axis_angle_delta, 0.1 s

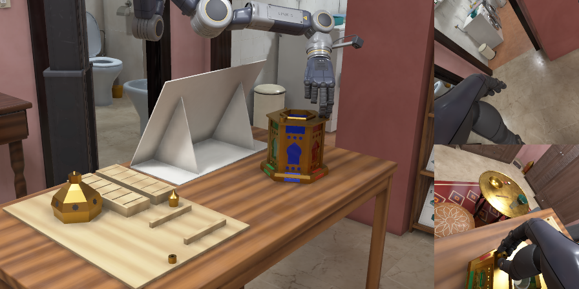R 600 -276 176, 1 0 -100, -10 -99 0, 6, tips 14 34 124, 24 55 126, 7 56 125, -10 43 56, -22 42 51. L 243 549 355, 0 0 -100, -50 -86 0, 96, tips 15 12 123, 21 -106 124, 4 -106 125, -13 -107 122, -28 -104 102. Base. Camera 284 -1621 553, 3 94 -33, 100 -3 1

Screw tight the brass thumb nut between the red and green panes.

right position: 0.0 0.2 0.1; rotation: 0.00 0.05 -1.00 10.5; gripper: 0.0; thumb: 0.5 1.3 -0.4; index: -0.1 -0.6 -0.2; middle: 0.0 -0.6 -0.3; ring: 0.0 0.0 0.0; little: 0.1 -0.1 0.1
left position: 0.0 0.0 0.0; rotation: -0.56 0.83 -0.08 0.1
base: 0.0 0.0 0.0
